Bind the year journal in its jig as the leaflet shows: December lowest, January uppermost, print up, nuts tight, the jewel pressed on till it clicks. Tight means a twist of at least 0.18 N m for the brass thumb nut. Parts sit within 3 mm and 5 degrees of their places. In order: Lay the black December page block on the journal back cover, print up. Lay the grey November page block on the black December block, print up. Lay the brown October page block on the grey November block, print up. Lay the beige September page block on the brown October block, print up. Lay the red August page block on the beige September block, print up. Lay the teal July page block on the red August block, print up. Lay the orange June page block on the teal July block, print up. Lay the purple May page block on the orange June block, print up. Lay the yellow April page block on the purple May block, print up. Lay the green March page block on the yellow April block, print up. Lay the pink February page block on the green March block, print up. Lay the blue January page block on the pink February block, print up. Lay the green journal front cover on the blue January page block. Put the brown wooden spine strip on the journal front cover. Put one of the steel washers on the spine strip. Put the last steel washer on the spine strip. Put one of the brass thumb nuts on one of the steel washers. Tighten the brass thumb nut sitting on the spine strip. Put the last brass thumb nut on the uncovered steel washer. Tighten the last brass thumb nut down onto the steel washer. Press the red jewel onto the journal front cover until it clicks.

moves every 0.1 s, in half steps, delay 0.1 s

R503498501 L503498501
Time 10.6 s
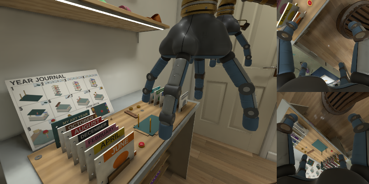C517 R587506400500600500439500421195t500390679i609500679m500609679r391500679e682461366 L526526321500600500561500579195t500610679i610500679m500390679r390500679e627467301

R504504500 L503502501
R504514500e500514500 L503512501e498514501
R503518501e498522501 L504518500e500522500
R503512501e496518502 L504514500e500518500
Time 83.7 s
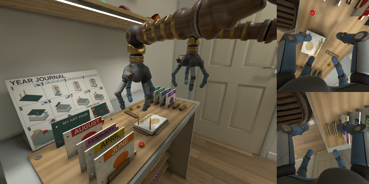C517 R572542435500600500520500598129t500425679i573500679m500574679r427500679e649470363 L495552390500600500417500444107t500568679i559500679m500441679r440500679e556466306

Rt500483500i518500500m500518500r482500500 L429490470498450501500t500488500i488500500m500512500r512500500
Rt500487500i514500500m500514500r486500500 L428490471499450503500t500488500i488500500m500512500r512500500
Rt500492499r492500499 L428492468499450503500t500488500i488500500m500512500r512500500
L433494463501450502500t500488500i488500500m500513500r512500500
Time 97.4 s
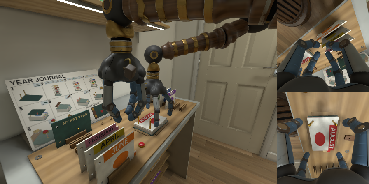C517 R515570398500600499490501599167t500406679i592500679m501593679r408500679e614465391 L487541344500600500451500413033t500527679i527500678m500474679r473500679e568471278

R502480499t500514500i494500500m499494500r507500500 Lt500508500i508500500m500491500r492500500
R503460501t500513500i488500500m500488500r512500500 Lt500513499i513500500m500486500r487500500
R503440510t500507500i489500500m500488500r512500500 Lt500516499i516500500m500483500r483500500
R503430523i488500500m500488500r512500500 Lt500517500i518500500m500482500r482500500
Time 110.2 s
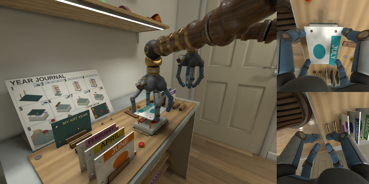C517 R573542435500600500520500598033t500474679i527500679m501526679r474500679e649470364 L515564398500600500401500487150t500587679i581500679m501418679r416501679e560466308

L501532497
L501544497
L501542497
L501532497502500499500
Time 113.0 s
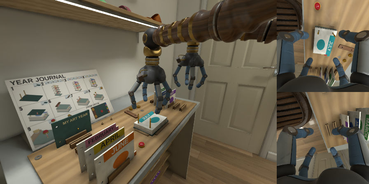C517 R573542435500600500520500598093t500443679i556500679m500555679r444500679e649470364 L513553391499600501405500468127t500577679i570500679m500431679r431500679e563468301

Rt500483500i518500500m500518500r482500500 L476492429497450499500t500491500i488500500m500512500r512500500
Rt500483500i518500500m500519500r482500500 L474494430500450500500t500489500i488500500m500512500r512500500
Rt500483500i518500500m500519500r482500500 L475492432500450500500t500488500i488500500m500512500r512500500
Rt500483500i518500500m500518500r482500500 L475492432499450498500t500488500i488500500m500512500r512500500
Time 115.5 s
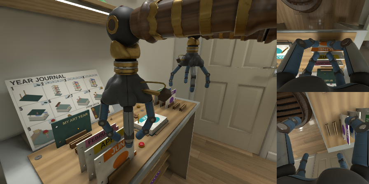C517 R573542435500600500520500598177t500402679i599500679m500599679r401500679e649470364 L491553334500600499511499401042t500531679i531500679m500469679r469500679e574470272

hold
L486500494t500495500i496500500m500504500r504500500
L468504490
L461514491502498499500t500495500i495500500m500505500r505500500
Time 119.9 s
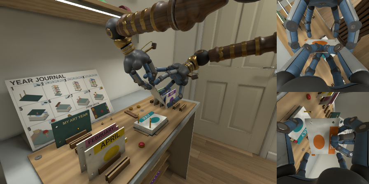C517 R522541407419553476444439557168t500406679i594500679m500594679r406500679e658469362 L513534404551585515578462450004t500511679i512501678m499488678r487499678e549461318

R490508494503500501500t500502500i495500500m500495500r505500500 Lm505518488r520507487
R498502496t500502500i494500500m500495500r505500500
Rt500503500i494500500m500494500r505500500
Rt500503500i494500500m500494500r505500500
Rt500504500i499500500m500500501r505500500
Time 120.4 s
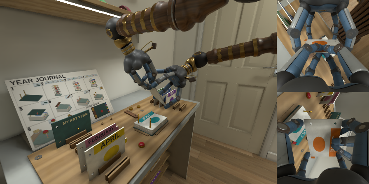C517 R520543406418553477444438556158t500409679i587500679m500588679r413500679e656470363 L513534404551585515578462450004t500511679i512501678m499488678r487499678e549461318

Rt500504500m500501500r501500500
Rt500504500
Rt500504500 Lt499486491i482497488m506518489r520508487
Rt500501501i495499501m499495501r505500501
Rt500504501i489499501m499489501r510500501
Rt500508500i484499500m500485501r515500500
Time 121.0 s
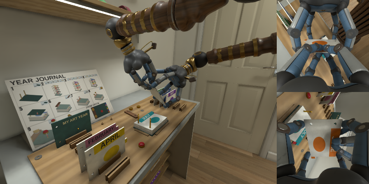C517 R520543406418553477444438556154t500414679i586501679m501588679r415500679e656470363 L513534404551585515578462450004t500511678i512501678m499488678r487499678e549461318

Ri486499500r513501500
hold
Ri488496500m496490500r509505500
Ri489495500
Ri489494501m495490501 Lt499486491m506517489r520509487
Lt499489494i486497492m504513493r515507491
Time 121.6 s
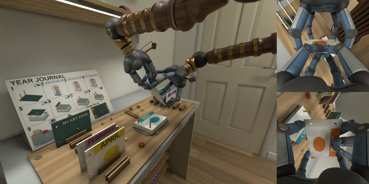C517 R520543406418553477444438556148t500416679i583503679m503584679r420497679e656470363 L513534404551585515578462450004t500512678i512501678m499488678r487500678e549461318

Ri488493500r509506500 Lt500496498i495499497m502505497r505502497
L498494496499500503500t500501500i501500500m500499500r499500500
L490478494498500510500t500501500i501500500m500499500r499500500
Ri488493500m494490500r509507500 L478460489496502518500t500502499i502500499m501499499r499501499
L464454471495512528500t500501499i502500499m501498499r498501499
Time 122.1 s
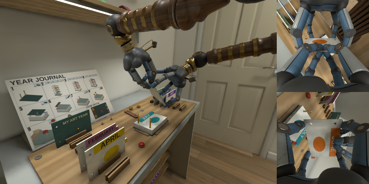C517 R520543406418553477444438556148t500416679i583502679m503584679r420498679e656470363 L511531403546587514580466450009t500514679i514501679m499486679r485499679e550462317

R502498499499502498500 L452460453495522532500t500505500i505499500m500494500r495500500
R501502497498508492500i488492500m493490500 L446472433496532531500t500511501i511499501m500488501r489500501
R499508494498514483500 L441484420498538530500t500511500i511499501r490500501
R497512490495522473500 L447496413500542530500t500507500
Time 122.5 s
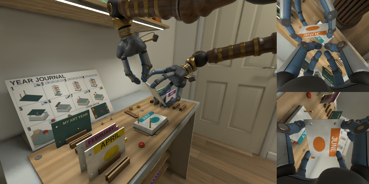C517 R520544406420556479444442559148t500416679i583502679m503584679r419498679e656469363 L500524392526596505575483436024t500522679i521500678m499478678r478500679e551464312

R495516491493530465500i488491500r510508500 L455508408500544525500
R495516491494532463500e480502492 L469524408500544521500m501499500
R494518494493534461500 L480536408500542516500
R495518496492534459500m492491500r510509500 L489544408499542512500
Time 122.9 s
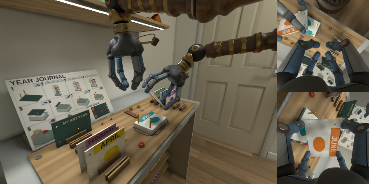C517 R520549405434574492446460573148t500415679i583501679m503583679r419498679e655469361 L490527372510599501552495415033t500527679i527500679m500474679r474500679e556468300

R494520494492534459500 L493548406500542509500
R495520496492536459500 L495546410500540509500
R495520496492536459500 L494542417500536509500
R495520496492534459500 L497532436502528508500
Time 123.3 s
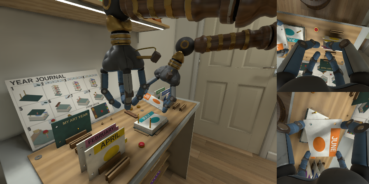C517 R519554404458591501458480589149t500415679i583501679m502584679r419498679e647470367 L488537352503600499524499403033t500527679i527500679m500474679r473500679e564470287

R495520496492534459500t501507501m491490500 L499522455501520506500
R495520496492532459500 L499510478
R495518496492530464500
R496514497492522472500
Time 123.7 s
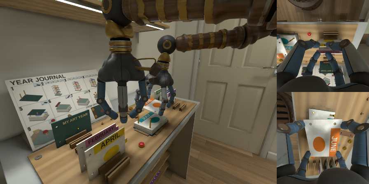C517 R519559403487599503479495598149t500415679i583501679m502584679r419498679e631469382 L487542344500600500512500401033t500527679i527500679m500474679r473500679e569471280

R499508498494514480500 L504498500
R501502497497508490500
R503498496498504496500
L504498498500502500500
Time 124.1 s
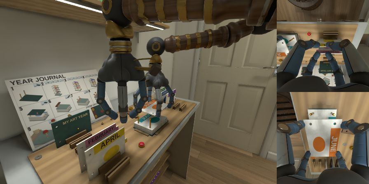C517 R518561403500600501488499599149t500415679i583501679m502584679r419498679e620466390 L487542344500600500512500401033t500527679i527500679m500474679r473500679e569471279

hold
hold
hold
hold
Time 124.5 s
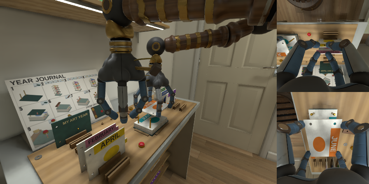C517 R519561403500600500489500599149t500415679i583501679m502584679r419498679e619466390 L487542344500600500511500401033t500527679i527500679m500474679r473500679e569471280

L503498501
hold
L503496501
hold
hold
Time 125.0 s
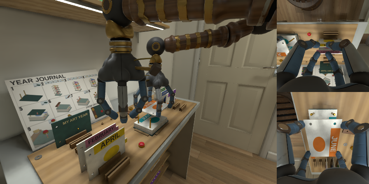C517 R519561403500600500489500599149t500415679i583501679m502584679r419498679e619466390 L487541344500600500511500401033t500527679i527500679m500474679r473500679e569471280

hold
R492502489
R486506478498502501500
R486508478
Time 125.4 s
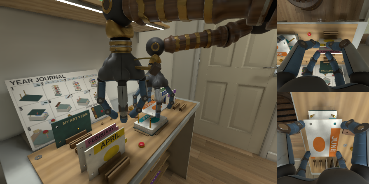C517 R517562401500600500489500599149t500415679i583501679m502584679r419498679e618466390 L487541344500600500511500401033t500527679i527500679m500474679r473500679e569471280

R492510484
R496508493499500503500
R501508497
R504512498
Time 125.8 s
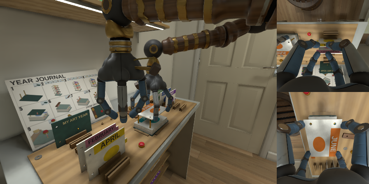C517 R515564398500600499490501599149t500415679i583501679m502584679r419498679e616465390 L487541344500600500511500401033t500527679i527500679m500474679r473500679e569471280

R503516501
R503528501
R502540499
R502540499
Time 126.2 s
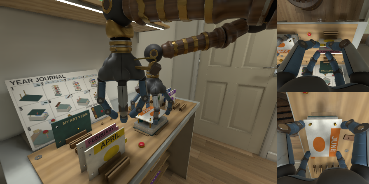C517 R515570398500600499490501599149t500415679i583501679m502584679r419498679e614465391 L487541344500600500511500401033t500527679i527500679m500474679r473500679e569471280

R503530501
R503514501
hold
hold
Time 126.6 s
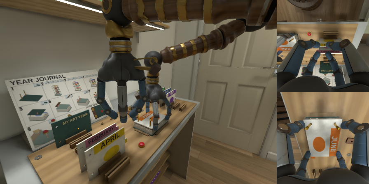C517 R515575398500600499489501599149t500415679i583501679m502584679r419498679e611463392 L487541344500600500511500401033t500527679i527500679m500474679r473500679e569471280

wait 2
Rt501504500i494496500m496495500r505504500
R502496499t500501500i500500501m500500501r500500501
R502490499t500499500i501500500m500501500r499500500
R503482501t500498500i501499500m500501500r498501500
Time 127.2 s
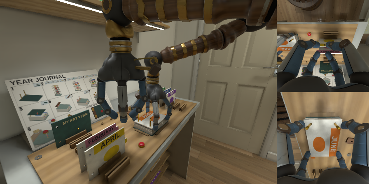C517 R515575398499600499490501599150t500415679i583502679m503585679r418498679e611464392 L487541344500600500511500401033t500527679i527500679m500474679r473500679e569471280

R503466501t500497500i502499500m499502500r498501500
R503454501t500497500i503499500m499503500r497501500
R502468499t500492500i509498500m498509500r489502500
Rt500494500i507498500m498507500r491501500
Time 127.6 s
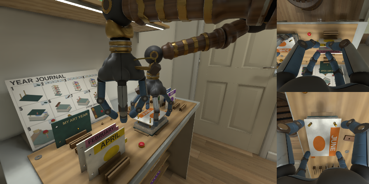C517 R515569398499600499489501599155t500412679i586502679m502587679r416498679e615465391 L487541344500600500511500401033t500527679i527500679m500474679r473500679e569471280

Rt500497500m498503500r494501500
Rt500501500
R503496501t500508500i498500500r502501500 Lt500503500i503500500m500497500r497500500
R504482500t500513500i493500500m500494500r508501500 Lt500508500i508500500m500491500r491500500
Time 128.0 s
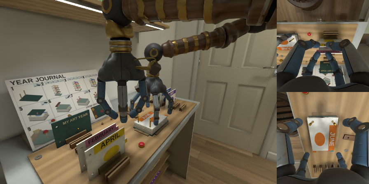C517 R515568398499600499490501599166t500407679i592500679m500593679r407499679e615465391 L487541344500600500511500401033t500527679i527500679m500474679r473500679e569471280

R504468500i489500500m500490500r511500500 Lt500513500i513500500m500486500r486500500
R506452506i489500500m500490500r511500500 Lt500516500i517500500m500483500r483500500
R511442517t500503500i489500500m500490500r511500500 Lt500517500i518500500m500482500r482500500
R523448535t500503500i489500500m500489500r511500500 Lt500517500i519500500m500482500r482500500
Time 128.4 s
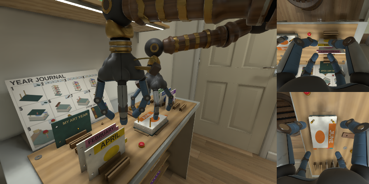C517 R515561399499600499489501599145t500419679i582500679m500584679r418500679e617466390 L487541344500600500511500401060t500540679i539500679m500461678r461500679e569471280

R534462555t500505500i489500500m500489500r511500500 Lt500517500i518500500m500482500r482500500
R542476566t500507500i489500500m500489500r511500500 Lt500517500i518500500m500482500r482500500
R544486569501500497500t500508500i488500500m500489500r512500500 Lt500517500i518500500m500482500r482500500
R544490569t500508500i488500500m500488500r512500500 Lt500517500i518500500m500482500r482500500
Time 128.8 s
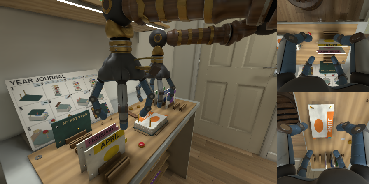C517 R522552409499600499489501599126t500425679i569500679m500571679r431500679e624467388 L487541344500600500511500401105t500563679i561500679m500439679r438500679e569471280

R544490569t500511500i488500500m500488500r512500500 Lt500517500i518500500m500482500r482500500
R544490569502500499500t500512500i487500500m500487500r513500500 Lt500517500i518500500m500482500r482500500
R543492568t500512499i487500499m500487499r513500499 Lt500518500i518500500m500482500r482500500
R546494569t500513499i487500499m500487499r513500499 Lt500512500i514500500m500485500r486500500
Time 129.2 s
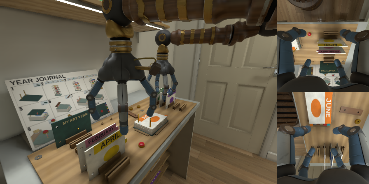C517 R531550425499600499489501599099t500438679i554500679m500556679r446500679e628468388 L487541344500600500511500401150t500585679i584500679m500416679r416500680e569471280

R546496569t500513500i487500500m500487500r513500500 Lt500507500
R546498569502500499500t500512500i488500500m500488500r512500500
R547502566t500512500i488500500m500488500r512500500 Lm500499500
R548508565t500512500i488500500m500487500r512500500
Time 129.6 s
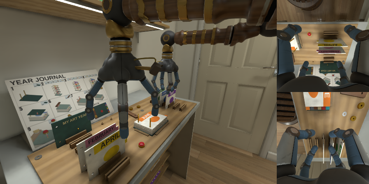C517 R541550440499600499489501599067t500454679i538500679m500541679r461500679e631469389 L487541344500600500511500401177t500598679i598500679m500401679r402500680e569471280

R549510562t500512500i495500500m500489500r505500500 L502500499
R545512555t500511500i495500500m500494500r505500500
R541512546t500502499i494500498m500495498r506500498
R530510534502500499500t500508496i483500493m500485493r517500493
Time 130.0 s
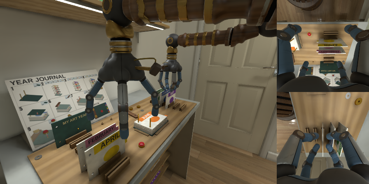C517 R551552454500600499489501599038t500470679i529500679m500528679r471500679e633469390 L487541344500600500511500401178t500599679i598500679m500401679r402500680e569471280

R518506522t500501500i498500499m500498499r502500499
R510502510t500508497i493500496m500491496r507500496
Rt500512494i487500492m500486492r513500492
R502498499t500497502i506500503m500505503r495500503
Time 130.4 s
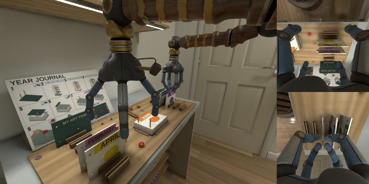C517 R555554460500600500489500599026t500475677i520500676m500520676r480500676e633469391 L487541344500600500511500401178t500599679i598500679m500401679r402500680e569471280

Rt500497502i503500502m500503502r498500502
Rt500493504i513500506m500513506r487500506
Rt500498502r492500503
R501506497t500501502i501500503m500500503r499500503
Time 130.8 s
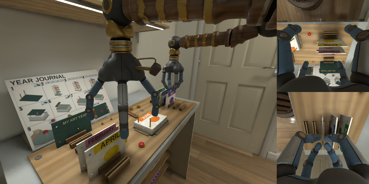C517 R555554460500600500489500599024t500476677i520500676m500520676r480500676e633469391 L487541344500600500511500401178t500599679i598500679m500401679r402500680e569471280

R501520497t500503501i498500501m500497501r502500501
R501530497t500505500i496500500m500495500r504500500
R501530497t500505500i495500500m500494500r505500500
R501522497t500505500m500495500r505500500 L505498502498504505500
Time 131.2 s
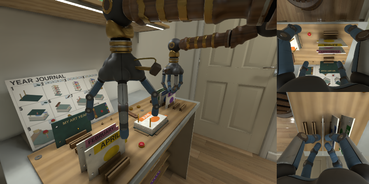C517 R555558459500600500489500599024t500478679i522500679m500521679r478500679e632468392 L487541344500600500511500401178t500599679i598500679m500401679r402500680e569471280

R501510497t500505500i495500500m500494500r505500500 L515498508499512514500
Rt500505500i495500500m500494500r505500500 L524500512496520522500
Rt500505500i495500500m500494500r505500500 L527500513495524528500
R504500498500498500500t500501500i495500500m500498499r506500500 L528500514494526531500
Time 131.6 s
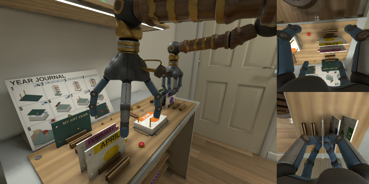C517 R555561459500600500489500599011t500484679i517500679m500515680r484500679e632468392 L489541346490600498503498400178t500599679i598500679m500401679r402500680e573471276

Rr501500499 L529502516495528532500
R502490499t500507496i492500495m499490494r508501495 L529502516496528531500
R500468500t500512493i485499490m499482490r515501490 L528502514495528530500
R491448487t500516491i480499487m499477487r521501487 L528502514494528531500
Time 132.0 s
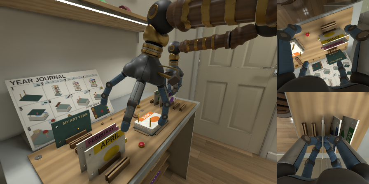C517 R555561459500600500488500599008t500485679i514501679m501513679r486499679e632468392 L494542350467594498483492402178t500599679i598500679m500401679r402500680e579470267

R475442466t500514492 L528502514495528532500e507492458
R459448445m499480488r519502489 L530502513496528531500
R444456430498500496500r518503489 L529504512496528531500
R438464422496498493500m498480488e476494519 L528504514495528532500
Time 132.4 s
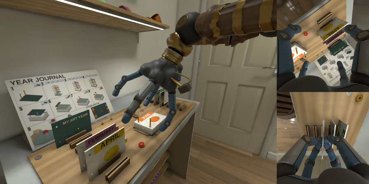C517 R550549453500600500488500599004t500487678i513500678m501511679r488498678e633469390 L500542354447584503465482408178t500599679i598500679m500401679r402500680e581468257

R435472421494494492500 L530504518494532535500
R436476423492494489500 L536504521494534540500
R436476419490494490500 L540504524493536542500
R436476419490494490500i481498487 L542504527493538542500
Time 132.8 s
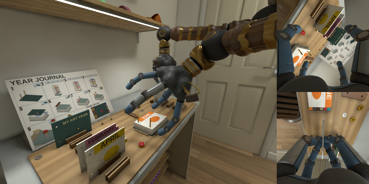C517 R536543436507600497485504599004t500487678i513500678m501511679r488499678e626467394 L505542358428568515452466419178t500599679i598500679m500401679r402500680e582466251

R436476419490494490500 L545506533493540542500
R434476420492494489500 L549506542494538540500
R434476419492494489500 L555504557496536539500
R438476422490494490500 L556502570496530534500
